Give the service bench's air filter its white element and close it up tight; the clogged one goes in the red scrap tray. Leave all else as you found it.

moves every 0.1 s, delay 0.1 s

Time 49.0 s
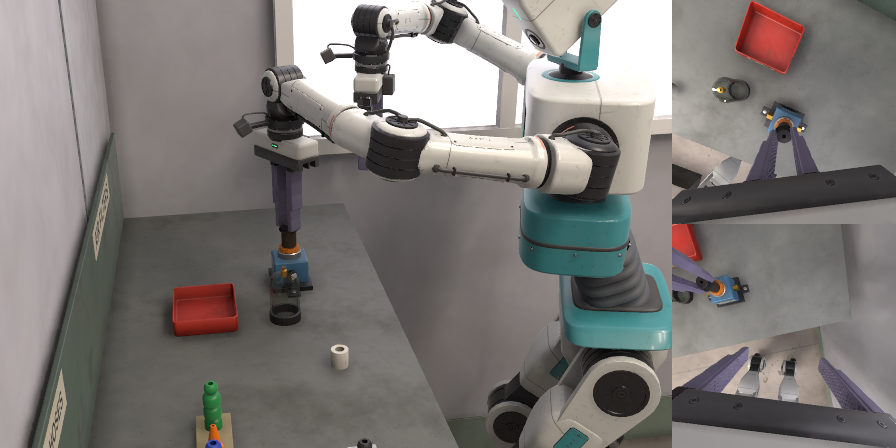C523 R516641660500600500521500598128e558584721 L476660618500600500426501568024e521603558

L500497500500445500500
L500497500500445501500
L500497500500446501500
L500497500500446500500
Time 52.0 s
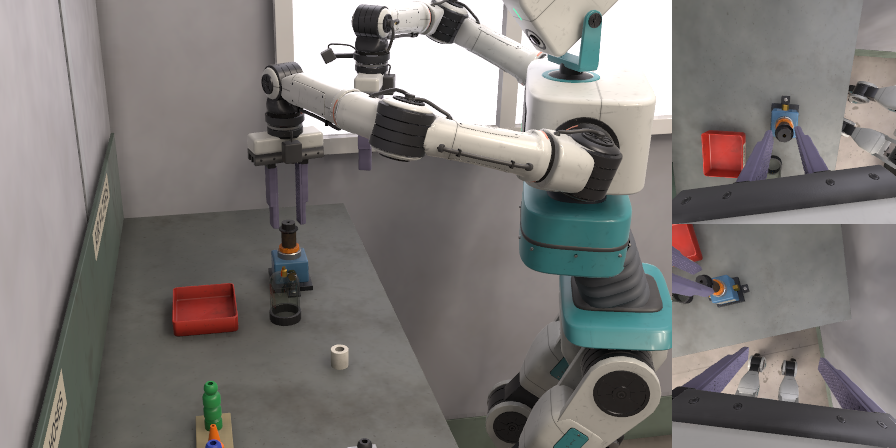C523 R516641660500600500521500598128e558584721 L476659618500600500593500536040e522595559

L501503500500535500500
L500503500500550500500
L500502500500554500500
L500500500500554500500
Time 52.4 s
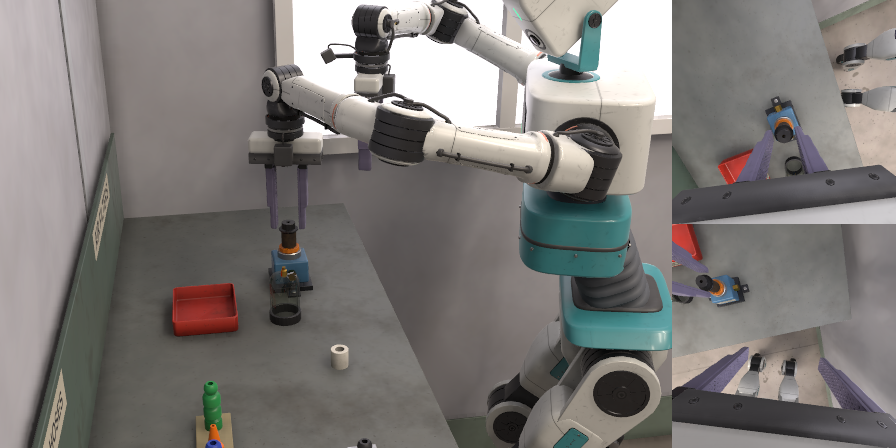C523 R516641660500600500521500598128e558584721 L476660618500600500598500481040e522597558

L500500500500555500500
L500500500500555500500
L500500500500555501500
L500500500500555501500
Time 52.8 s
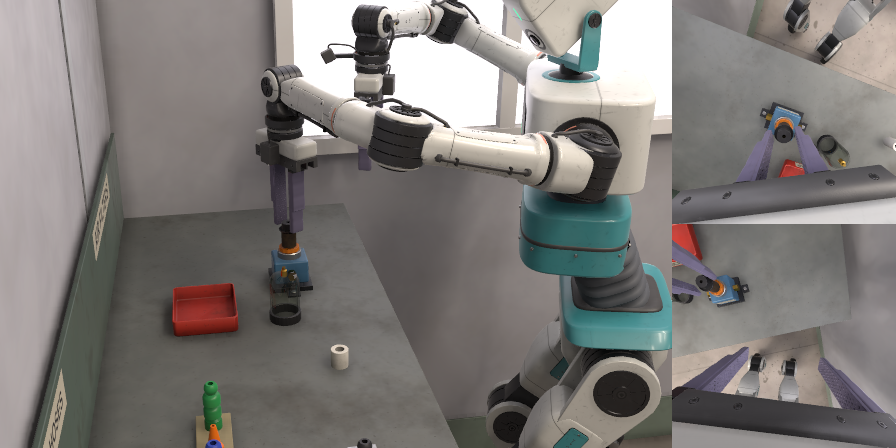C523 R516641660500600500521500598128e558584721 L476660618500600500552500415040e521599558

L500500500500555500500e500500500
L499500500500554500500
L500500501500554500500
L500500500500555500500
